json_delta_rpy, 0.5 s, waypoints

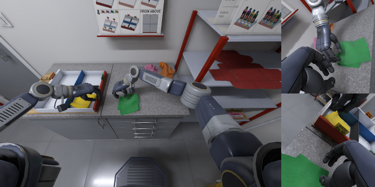R 528 136 63, 0 2 -100, -1 100 2, 27, tips 15 26 125, 23 68 126, 7 68 126, -10 40 66, -21 39 60. L 455 259 143, 16 -21 -97, -59 76 -26, 8, tips 15 -36 123, 23 -59 125, 6 -60 124, -10 -40 65, -22 -39 59. Base. Head 0 52. Camera 109 3 635, 61 0 -79, 0 -100 0

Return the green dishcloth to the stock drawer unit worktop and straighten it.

{"right": {"position": {"x": 0.2, "y": 11.9, "z": -15.7}, "rotation": {"roll": -0.7, "pitch": -0.3, "yaw": 1.2}, "grip": 0.29, "thumb": {"thumb_x": 0.1, "thumb_y": -0.2, "thumb_z": 0.0}, "index": {"index_x": 0.0, "index_y": 0.1, "index_z": 0.0}, "middle": {"middle_x": 0.0, "middle_y": 0.1, "middle_z": 0.0}, "ring": {"ring_x": -0.1, "ring_y": -0.6, "ring_z": 0.0}, "little": {"little_x": 0.5, "little_y": 0.0, "little_z": 0.0}}, "left": {"position": {"x": -2.1, "y": 2.8, "z": 0.0}, "rotation": {"roll": 0.0, "pitch": 0.1, "yaw": -0.1}, "grip": 0.00, "thumb": {"thumb_x": 1.0, "thumb_y": -13.6, "thumb_z": -3.7}, "index": {"index_x": -1.3, "index_y": 7.5, "index_z": -2.2}, "middle": {"middle_x": -0.1, "middle_y": 6.4, "middle_z": -2.1}, "ring": {"ring_x": 0.0, "ring_y": 0.0, "ring_z": -3.0}, "little": {"little_x": 0.1, "little_y": 0.0, "little_z": -3.2}}}
